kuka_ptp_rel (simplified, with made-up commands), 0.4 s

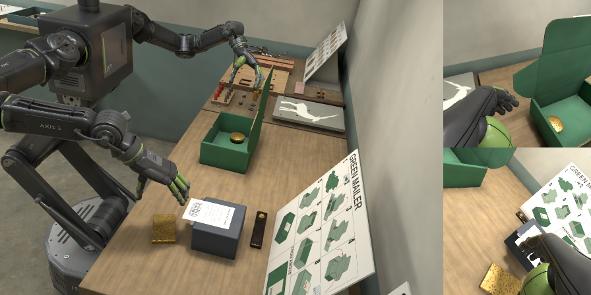R joints 51 94 -58 110 93 -45 -4, 422 -419 919, 1 1 -100, 94 34 1, 90, tips 15 -6 125, 21 99 125, 4 99 125, -13 99 122, -28 99 105. L joints 43 51 -24 106 78 -72 38, 508 202 991, -9 -57 -82, -99 14 1, 80, tips 15 1 124, 21 -94 125, 4 -94 125, -12 -94 122, -27 -96 107. Torso joints 382. Base. Camera 666 -1060 1507, -14 83 -54, 97 23 10

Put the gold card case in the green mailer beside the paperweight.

R: PTP_REL {A1 -2.62, A2 5.52, A3 -4.76, A4 2.75, A5 2.89, A6 10.77, A7 -2.25}
R: GRIP(94.7)
R: SET_thumb({thumb_x -0.1, thumb_y -1.5, thumb_z 0.2})
R: SET_index({index_x 0.0, index_y 2.8, index_z 0.0})
R: SET_middle({middle_x 0.0, middle_y 2.9, middle_z 0.0})
R: SET_ring({ring_x 0.0, ring_y 2.8, ring_z 0.0})
R: SET_little({little_x 0.0, little_y 2.8, little_z -1.0})
L: PTP_REL {A1 -0.03, A2 0.04, A3 0.03, A4 0.07, A5 0.02, A6 0.01, A7 0.02}
